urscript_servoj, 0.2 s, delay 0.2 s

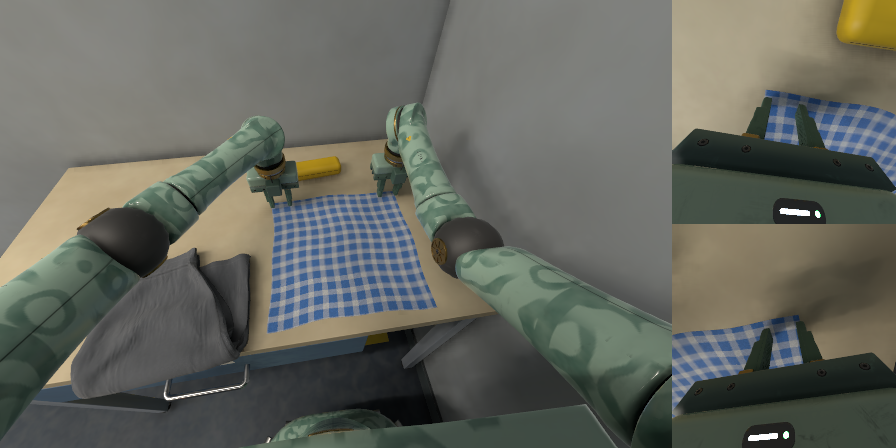R joints 62 -5 1 48 138 118 140, 652 -200 821, 9 1 -100, 5 -100 -1, 34. L joints 74 4 -61 46 82 -103 70, 639 92 822, 11 0 -99, 5 -100 1, 34. Torso joints 288. Base. Head -6 52. Camera 162 -8 1317, 62 -6 -79, -10 -100 0
servoj([1.0860, -0.0803, 0.0113, 0.8392, 2.4002, 2.0531, 2.4486]) # right
rq_move(176) # right
servoj([1.2950, 0.0752, -1.0676, 0.8068, 1.4398, -1.7907, 1.2292]) # left
rq_move(175) # left
set_torso([0.288])
set_base([0.000, 0.000, 0.0000])
set_head([-0.0997, 0.9022])

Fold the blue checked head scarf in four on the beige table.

servoj([1.0847, -0.0843, 0.0218, 0.8249, 2.4032, 2.0266, 2.4592]) # right
servoj([1.2945, 0.0580, -1.0705, 0.7711, 1.4237, -1.7635, 1.2062]) # left
set_base([0.000, 0.000, 0.0001])
